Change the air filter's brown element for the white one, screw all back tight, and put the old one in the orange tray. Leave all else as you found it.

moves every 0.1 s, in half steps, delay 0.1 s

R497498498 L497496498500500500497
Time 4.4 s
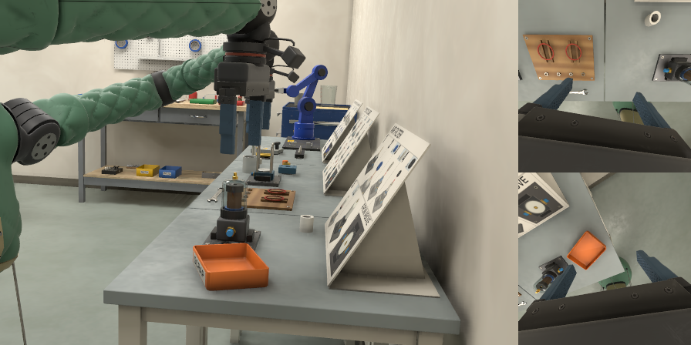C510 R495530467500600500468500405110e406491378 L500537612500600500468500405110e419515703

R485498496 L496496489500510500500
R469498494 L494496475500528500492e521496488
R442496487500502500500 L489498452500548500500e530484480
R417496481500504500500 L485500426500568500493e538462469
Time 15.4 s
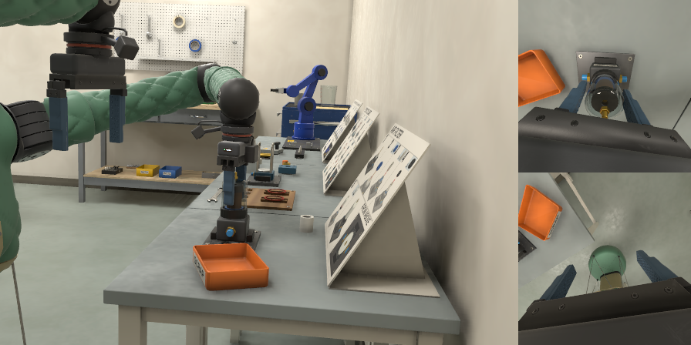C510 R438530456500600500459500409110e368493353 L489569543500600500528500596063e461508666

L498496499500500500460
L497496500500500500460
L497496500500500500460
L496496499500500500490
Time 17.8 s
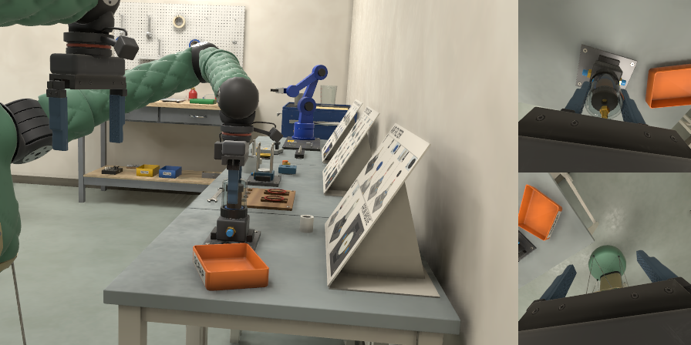C510 R438530456500600500459500409110e368493353 L489568543500600500504500400053e457493664

L498496499500388500500e499476484
L498496499500390500500
L498496499500390500500
L498496499500402500500e510508493
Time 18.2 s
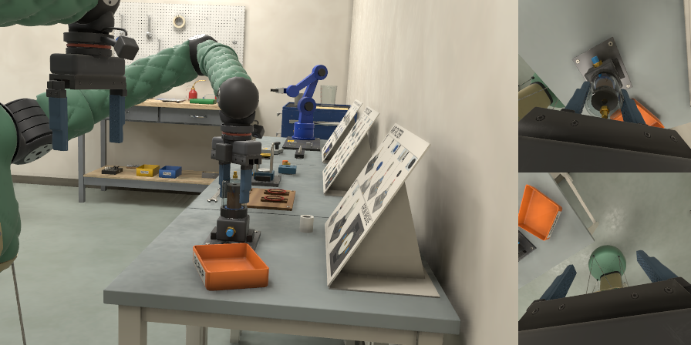C510 R438530456500600500459500409110e368493353 L489568543500600500577500436053e455488662

L497496500500416500500
L497496500500450500500
L497496500500484500500
hold
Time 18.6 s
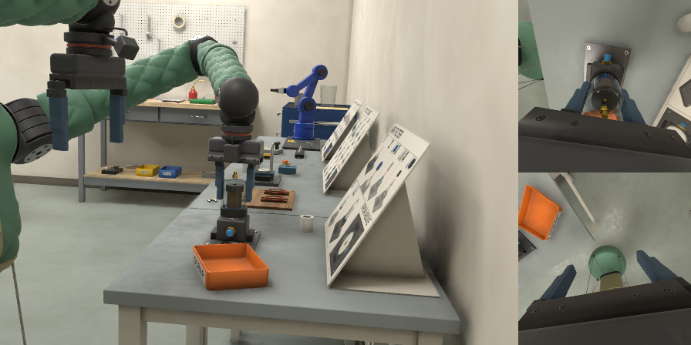C510 R438530456500600500459500409110e368493353 L489568543500600500598500481052e455488663

hold
L498498499500500500510
hold
hold
L497496500
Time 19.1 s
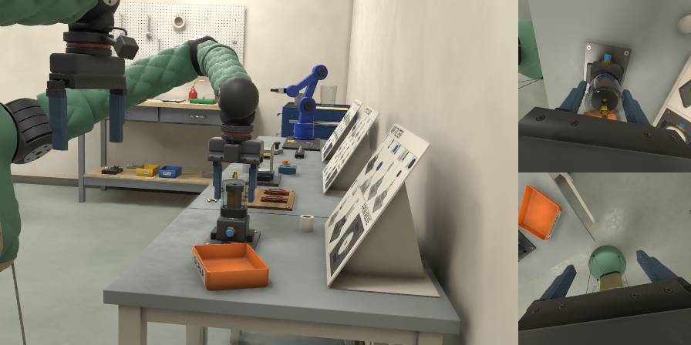C510 R438530456500600500459500409110e368493353 L489568543500600500598500481062e455488662

L497496500500518500500
L497496500500552500500
L497498500500582500500e512520497
L498498499500600500500
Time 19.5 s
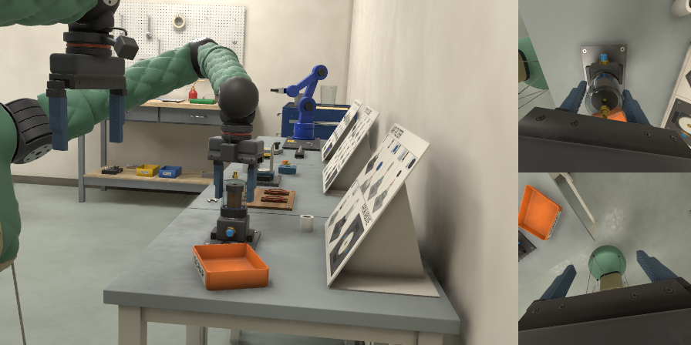C510 R438530456500600500459500409110e368493353 L489568543500600500590500456062e456490663

L498498499500608500500e514522495
L497498500500608500500
L497496500500610500500e512520497
L498496499500610500500
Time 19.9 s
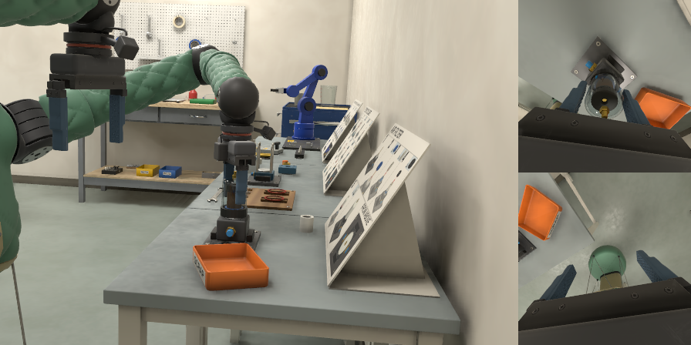C510 R438530456500600500459500409110e368493353 L489568543500600500531500405062e457495664

L498498499500612500500e512518494
L497498500500612500500
L497498500500612500500e511518496
L498498499500608500500
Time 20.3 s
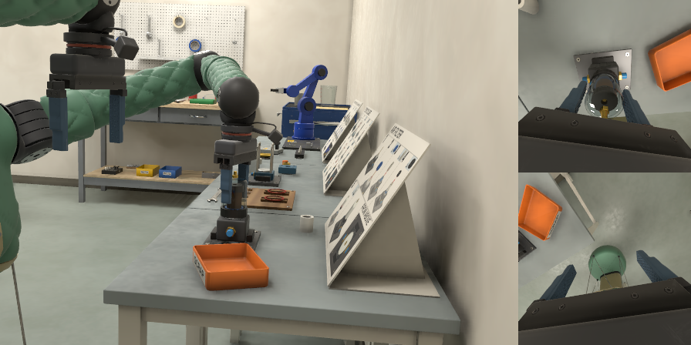C510 R438530456500600500459500409110e368493353 L489568543500600500449500414062e458499665

L498496499501608498500e512516494
L497496500500610500500
L497496500500612500500e510518497
L498498499500608500500
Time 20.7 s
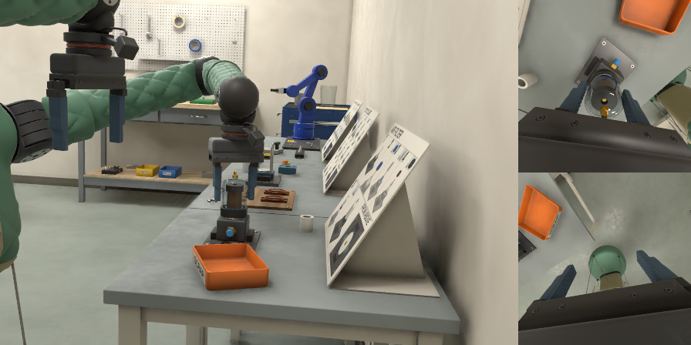C510 R438530456500600500459500409110e368493353 L489568543500600500402500480062e459502665

L498498499500610500500e510512493
L497498500500612500500
L497496500500608500500e509516494
L498498499500610500500
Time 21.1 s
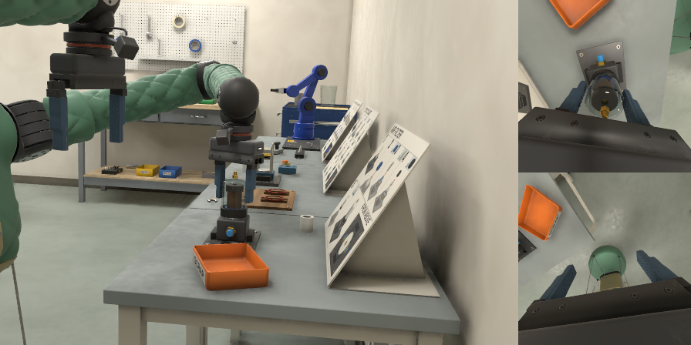C510 R438530456500600500459500409110e368493353 L489568543500600500419500559062e460506666

L498498499498610499500e508514496
L497498500500612500500
L496496499500606500500e509512494
L498498499500594500500
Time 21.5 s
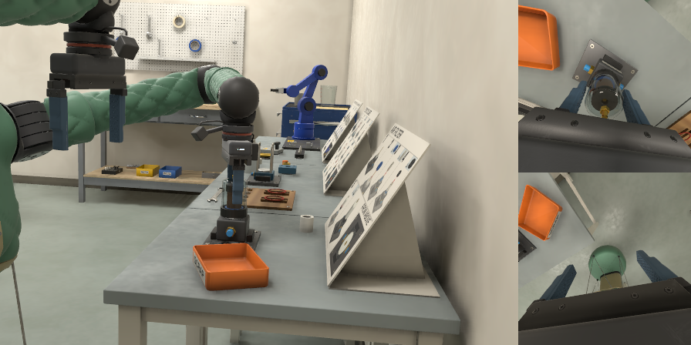C510 R438530456500600500459500409110e368493353 L489568543500600500489500599062e461509666

L498496499498566499500
L498496499500532500500
hold
hold
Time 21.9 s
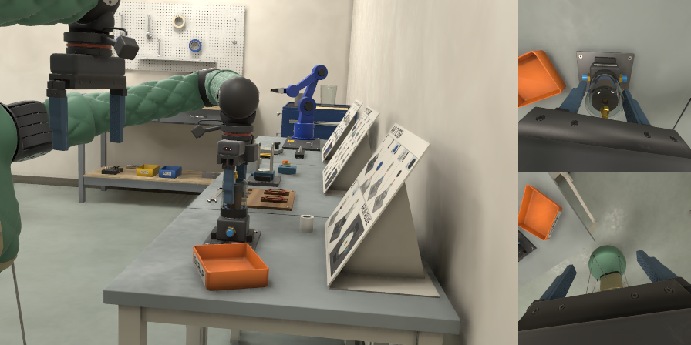C510 R438530456500600500459500409110e368493353 L489568543500600500529500596062e462511666

L497498500498498499460
L497498500498500499460
L497496500500500500460
L498496499501500498460
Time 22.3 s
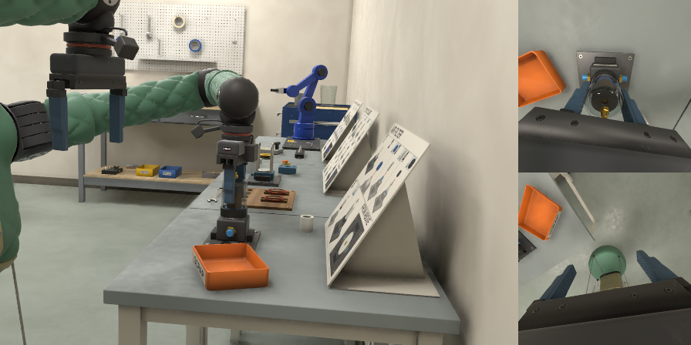C510 R438530456500600500459500409110e368493353 L489568543500600500529500596054e461511666

L498496499501500498490
L498496499500500500490
L498496499500480500490e504492491
L498496499500446500500
L498496499500418500500
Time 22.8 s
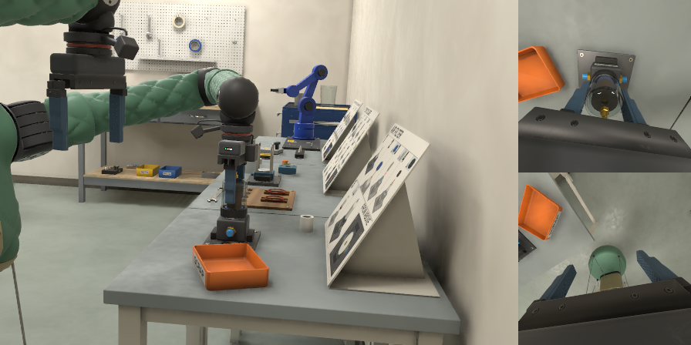C510 R438530456500600500459500409110e368493353 L489568543500600500518500598053e461510666

L498496499500398500500e503488490
L498496499500392500500
L498496499500392500500e503486490
L498496499500390500500
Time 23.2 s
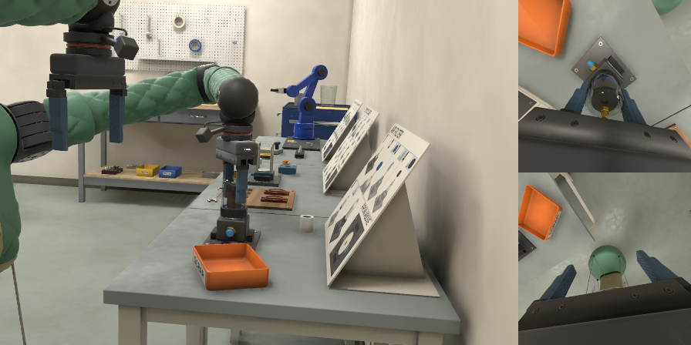C510 R438530456500600500459500409110e368493353 L489568543500600500445500584053e461508666

L498496499500390500500e503484490
L497496500500390500500
L497496500500388500500e503484490
L497496500500392500500
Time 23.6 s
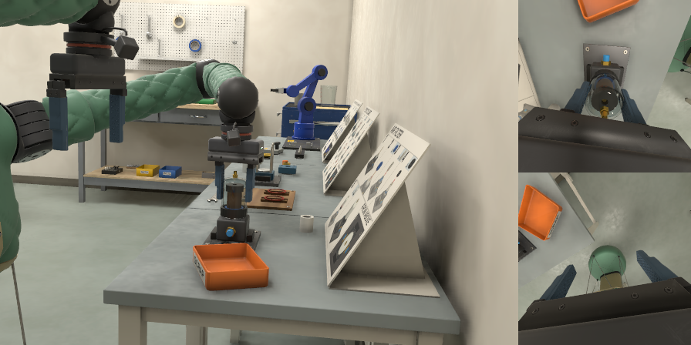C510 R438530456500600500459500409110e368493353 L489568543500600500401500515053e460505666

L497496500500392500500e502484491
L497496500500388500500
L497496500500388500500e501484488
L497496500500392500500
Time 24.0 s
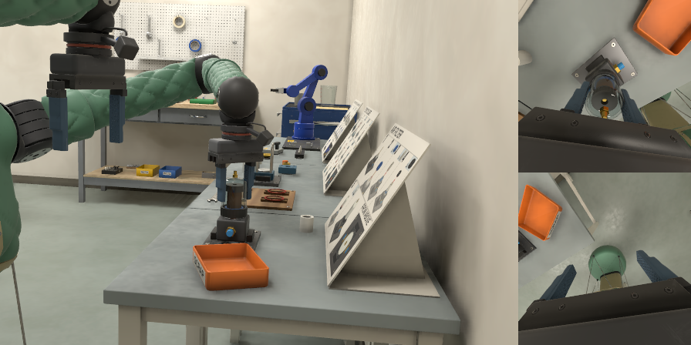C510 R438530456500600500459500409110e368493353 L489568543500600500422500438053e459501665

L496496499500388500500e501482488
L496496499500388500500
L497496498500392500500e502480487
L497496498500388500500
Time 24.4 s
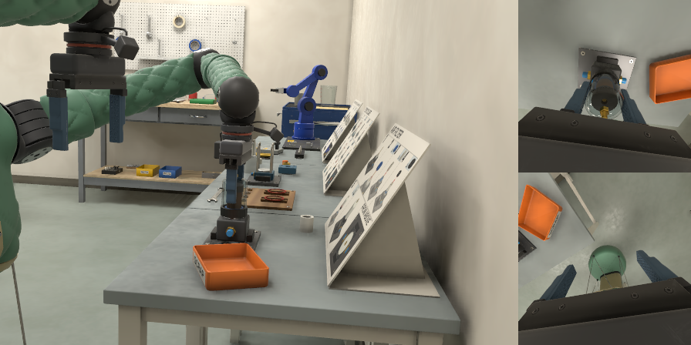C510 R438530456500600500459500409110e368493353 L489568543500600500493500400053e458497664

L496496499500388500500e500480490
L497496500500388500500
L497496498500392500500e500480490
L497496498500394500500
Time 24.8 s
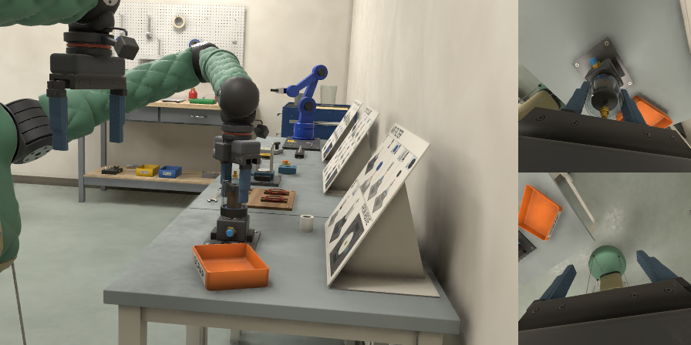C510 R438530456500600500459500409110e368493353 L489568543500600500569500428053e457493664

L497496498500404500500e501480486
L497496498500432500500
L498496499501468498500
hold
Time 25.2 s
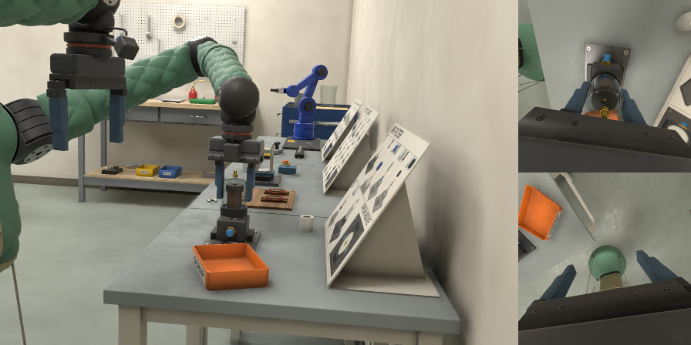C510 R438530456500600500459500409110e368493353 L489568543500600500598500480053e455489663

hold
L498496499500500500510
L498496499500500500509
hold
hold
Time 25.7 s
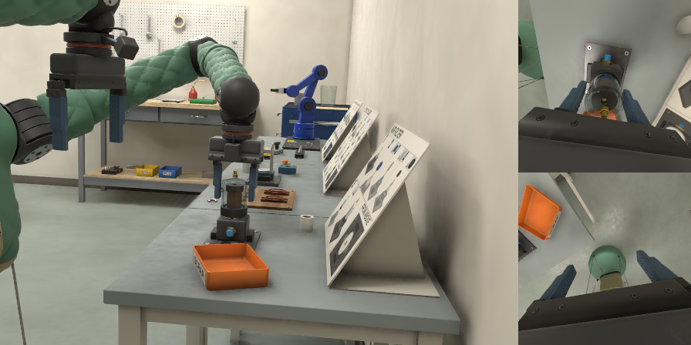C510 R438530456500600500459500409110e368493353 L489568543500600500598500481063e455489663

L497498500501506498500
L497498500501536498500
L497498500500570500500e511514496
L497498500500592500500
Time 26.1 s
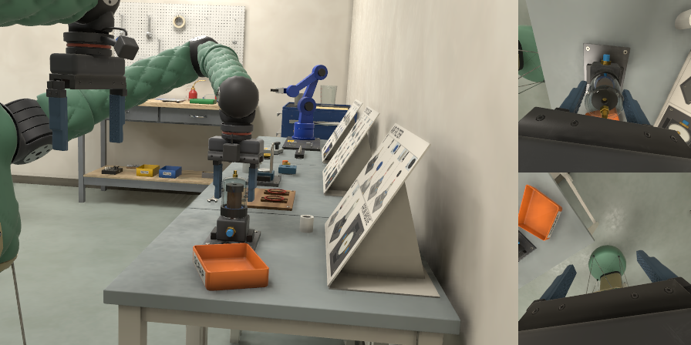C510 R438530456500600500459500409110e368493353 L489568543500600500595500470062e456489663

L498496499500604500500e514522498
L498498499500610500500
L497498500500610500500e512522497
L497498500500608500500
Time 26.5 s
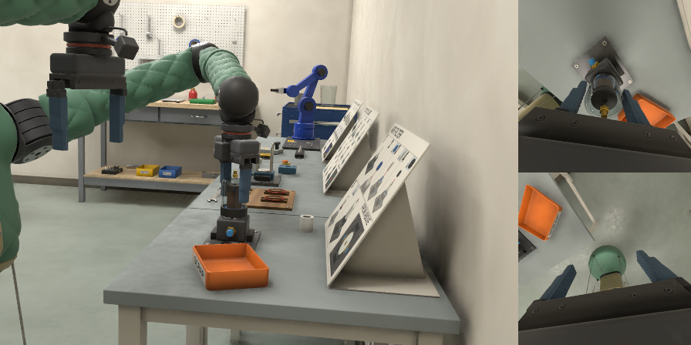C510 R438530456500600500459500409110e368492353 L489568543500600500548500412062e457494664

L498496499500610500500e512518494
L498496499500612500500
L497496500500610500500e511518496
L497498500502610501500
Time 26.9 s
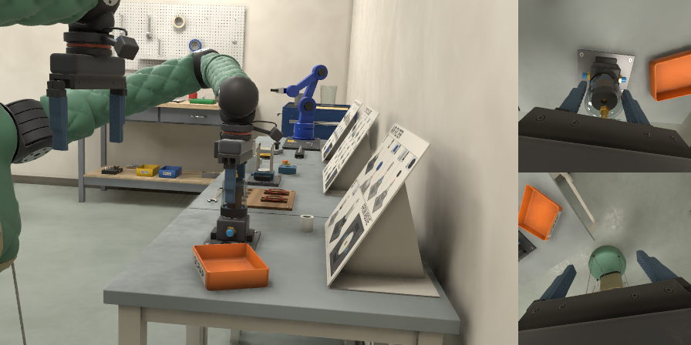C510 R438530456500600500459500409110e368493353 L489568543500600500468500405062e458498665

L498498499500612500500e512518494
L498498499500610500500
L497496500500608500500e510516493
L497496500500610500500
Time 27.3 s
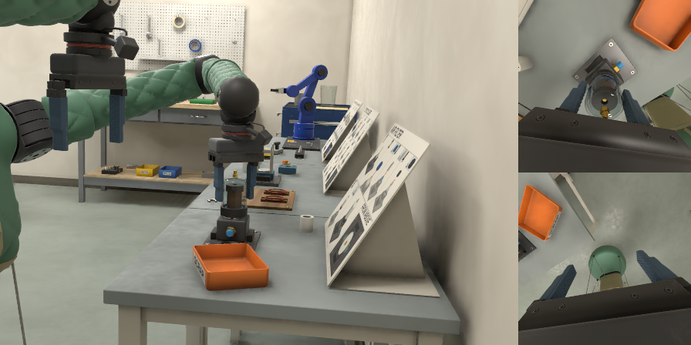C510 R438530456500600500459500409110e368493353 L489568543500600500408500460062e459502665

L498496499500610500500e511518496
L498498499500610500500
L497498500501610498500e509514494
L497498500498610499500
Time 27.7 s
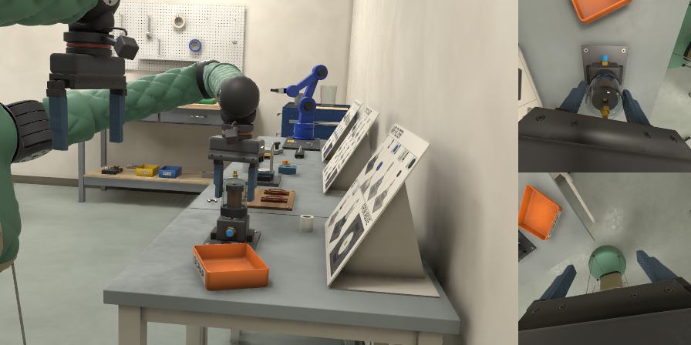C510 R438530456500600500459500409110e368493353 L489568543499600500409499541062e460506666

L497496498500610500500e509512494
L498498499500608500500
L498496499500608500500e509512494
L497498500500602500500
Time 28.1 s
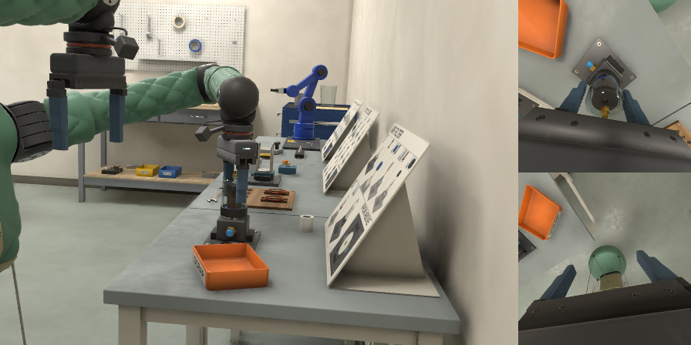C510 R438530456500600500459500409110e368493353 L489568543500600500468500595062e461508666

L497496500500584500500
L497498500500550500500e506506495
L498498499
hold
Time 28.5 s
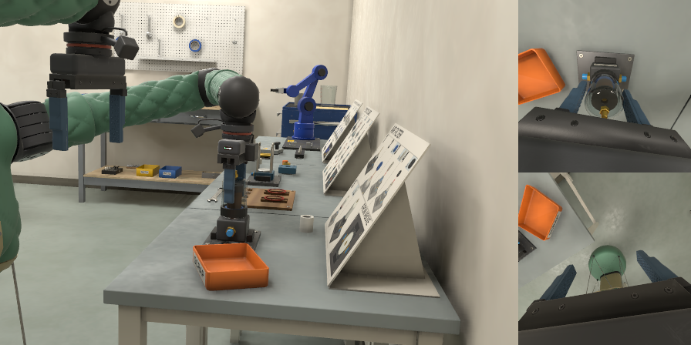C510 R438530456500600500459500409110e368493353 L489568543499600500528500596062e461510666

L498496499500500500460
L498496499500500500460
L497498500498500499460
L498498499501500498490
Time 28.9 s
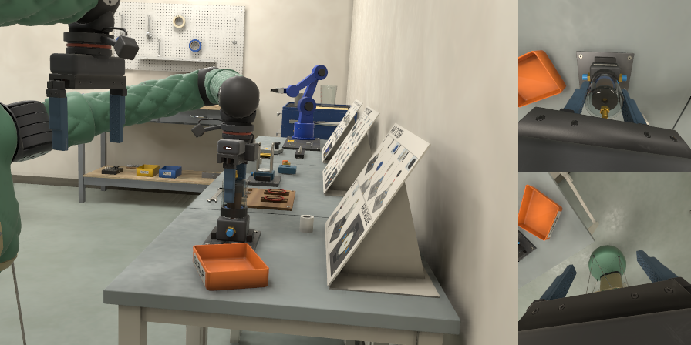C510 R438530456500600500459500409110e368493353 L489568543499600500529500596054e462510666

L497498500500494500490
L497498498498464499490
L498498499501430498500e504490491
L498498499500406500500
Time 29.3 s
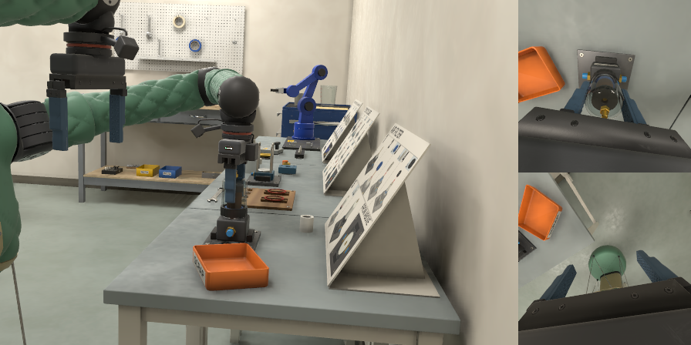C510 R438530456500600500459500409110e368493353 L489568543500600500518500598054e461510666

L498498499501394498500e503490492
L497498500501390498500
L498498499501390498500e503488492
L498498499501390498500e503482490
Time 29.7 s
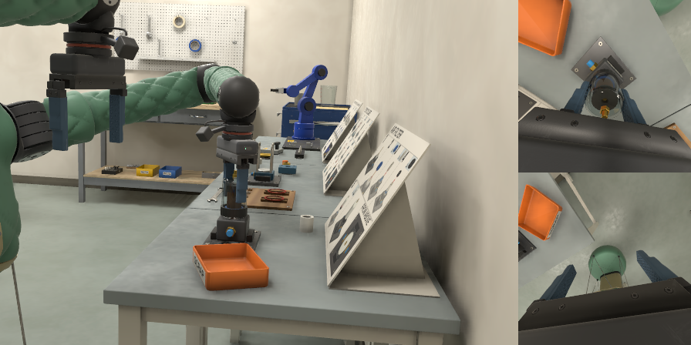C510 R438530456500600500459500409110e368493353 L489568543500600500445500584054e461508666

L497498498501392498500
L498498499501390498500e503484490
L498498499500388500500
L498498499500392500500e502484491
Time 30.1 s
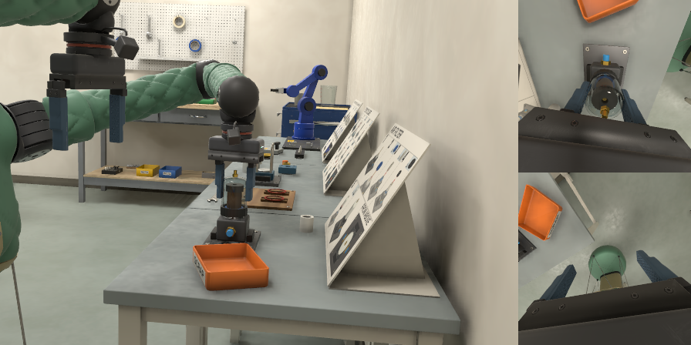C510 R438530456500600500459500409110e368493353 L489567543500600500401500515054e460504666

L498498499500390500500
L498498499500388500500e502482487
L498498499500390500500
L498498499500390500500e501482488
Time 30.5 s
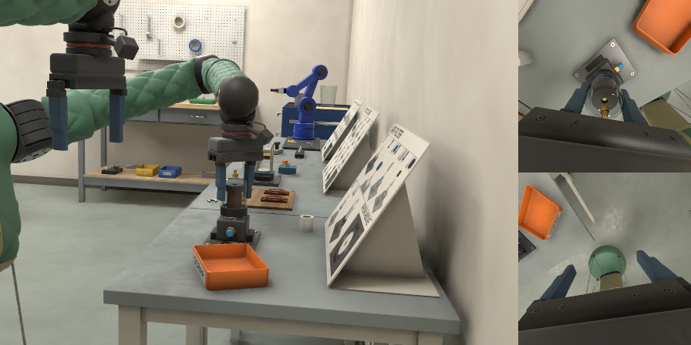C510 R438530456500600500459500409110e368493353 L489567543500600500422500438054e459501665

L498498499500390500500
L498498499500388500500e502482487
L498496499500390500500
L498496499500388500500e501480488
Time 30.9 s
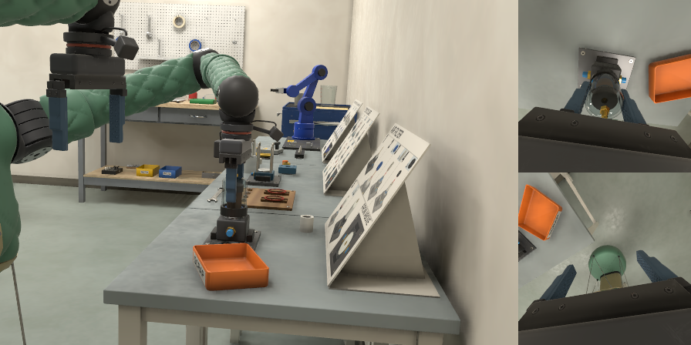C510 R438530456500600500459500409110e368493353 L489567543500600500493500400054e458497665

L498496499500390500500
L498494499500390500500e500478487
L498494499500392500500
L498492499500402500500e500478487
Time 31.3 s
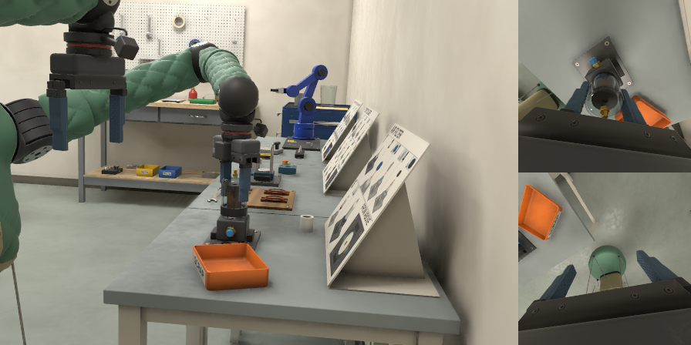C510 R438530456500600500459500409110e368493353 L489567543500600500570500429054e457492663

L498492499500416500500e500478487
L497494500500450500500
hold
hold
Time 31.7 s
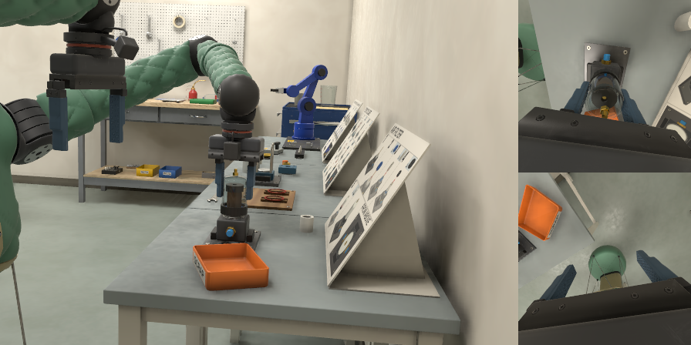C510 R438530456500600500459500409110e368493353 L489567543500600500598500480054e455488662

hold
hold
L498486499
L497474498
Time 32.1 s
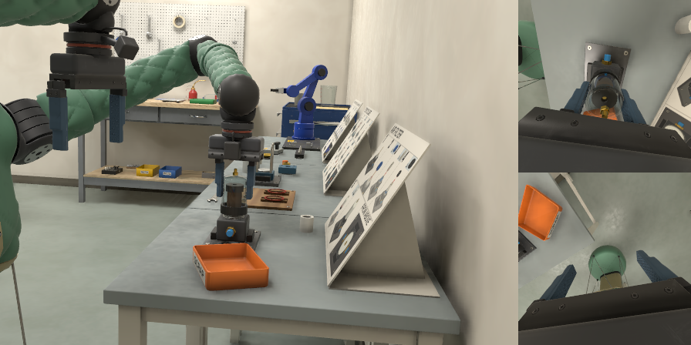C510 R438530456500600500459500409110e368493353 L489566543500600500598500481054e455488663

L496456499500506500500
L497442500500514500500
L497434500500522500500e495482494
L497430500500528500500e495480494
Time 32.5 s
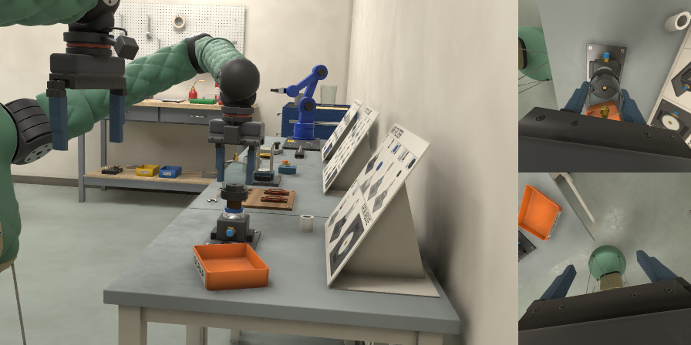C510 R438530456500600500459500409110e368493353 L489557543500600500597500474054e454487663

L498438503500532500500e497490498
L494454511500536500500e498502503
L490474530500538500500e492516521
L484490548500538500500e484528538
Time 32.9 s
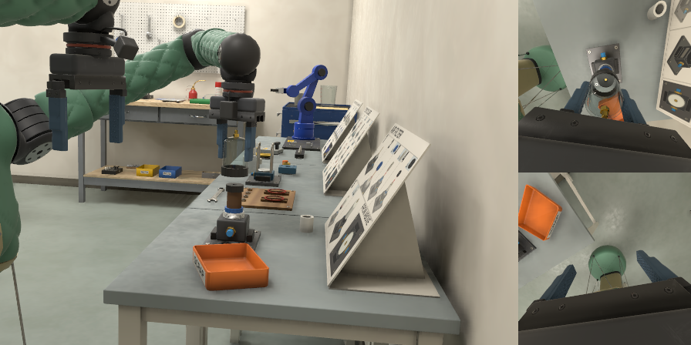C510 R438530456500600500459500409110e368493353 L489545545500600500587500450054e451484665

L481512563500538500500e477544550
L479526569500536500500e475552554
L479536569500536500500
L481544563502538501500
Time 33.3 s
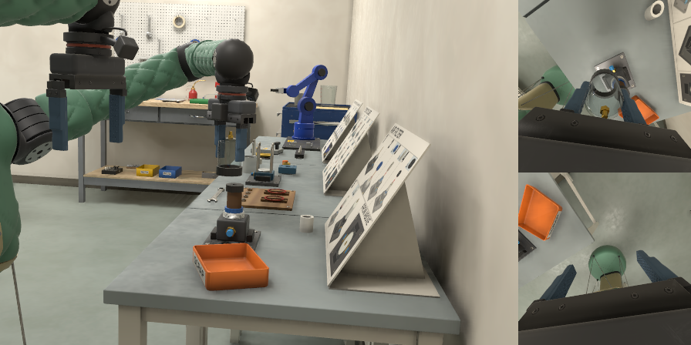C510 R438529456500600500459500409110e368493353 L485549559500600499569499428054e445493677

L483552557502538501500
L483556552501538498500
L484560545501538498500
L485564536500536500500e482540524
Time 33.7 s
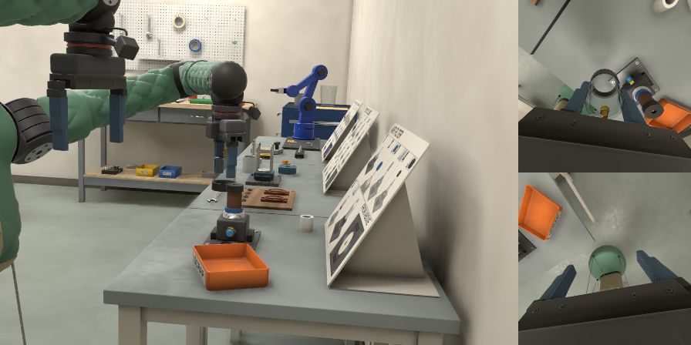C510 R438530456500600500459500409110e368493353 L482562572500600500545500411054e438507688

L489560524500534500500
L494556515500532500500
L496550509500524500500
L498542503500516500500
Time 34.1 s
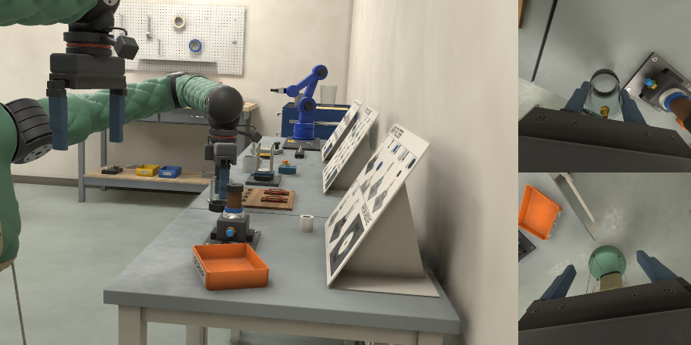C510 R438530456500600500459500409110e368493353 L480575577500600500522500402054e434515694

L497532500501508498500
L497524500
L497514498500500500500
L498508499500500500518
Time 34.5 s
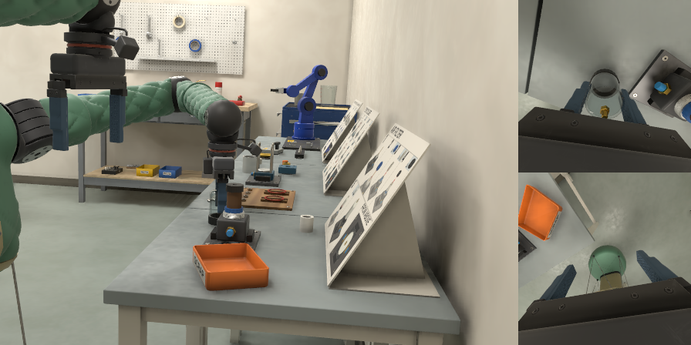C510 R438530456500600500459500409110e368493353 L480583577500600500516500401054e434518694

hold
hold
hold
hold
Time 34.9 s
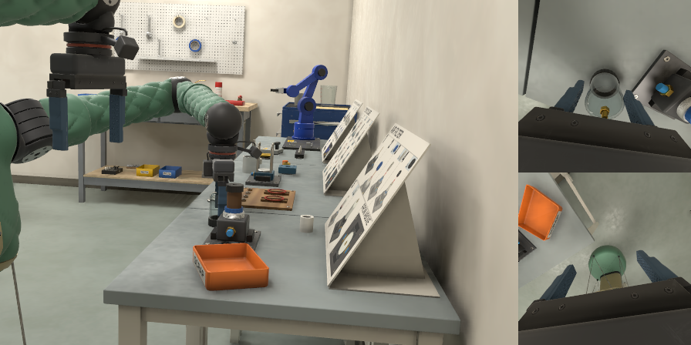C510 R438530456500600500459500409110e368493353 L480583577500600500516500401072e434519694

hold
L497490498
L497482498
L497472500e502488497
L497464500500504500500e502484494
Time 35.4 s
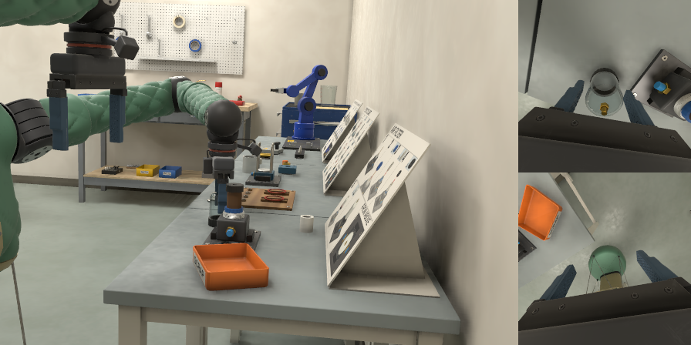C510 R438530456500600500459500409110e368493353 L480581577500600500516500401072e434518694

L498454499500518500500e503480492
L498446499500534500500
L498438499500556500500
L497440498500574500500
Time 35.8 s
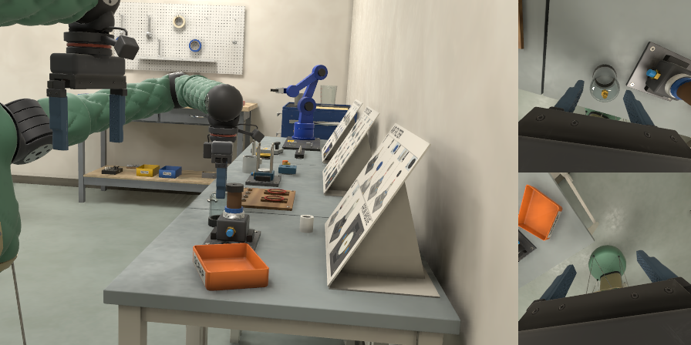C510 R438530456500600500459500409110e368493353 L480571577500600500498500400072e433515694

L498444496500588500500e510482487
L500450493500598500500e511476486
L503454480500602500500
L505458466500602500500
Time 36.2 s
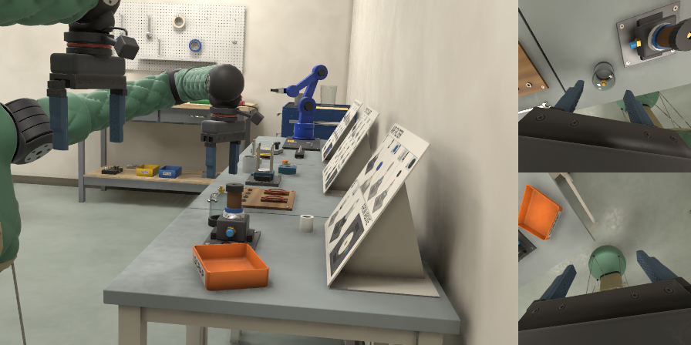C510 R438530456500600500459500409110e368493353 L480560576500600500435500424072e433512693

L511462456501602498500e541466458
L513466450501600498500e545464454
L512468444500602500500e548466449
L512474444500602500500e548474449
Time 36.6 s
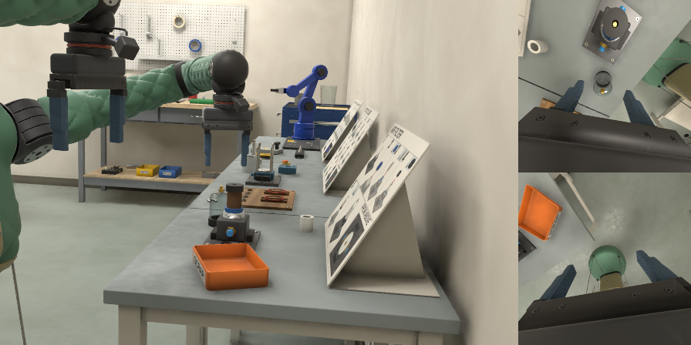C510 R439530456500600500459500409110e368493353 L483553566500600500400500491072e440506686

L512480447500600500500e545478449
L512484447500600500500e545482449
L513488450498602499500e543488450
L509492454498602499500e538494456
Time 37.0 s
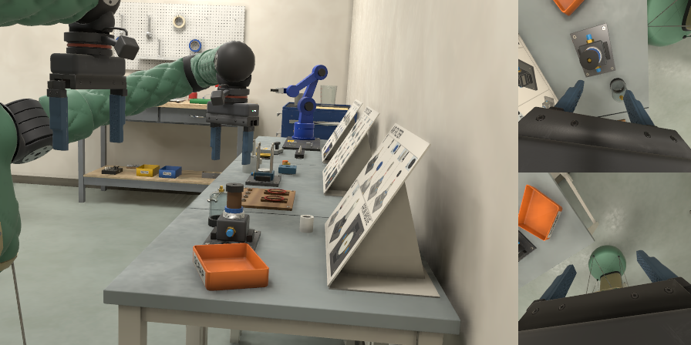C510 R439530456500600500459500409110e368493353 L486549555499600500421499562072e449501676

L508496459500602500500e537502460
L506500465500600500500e535506464
L506506469498602499500e530510470
L505508476498600499500e525512476
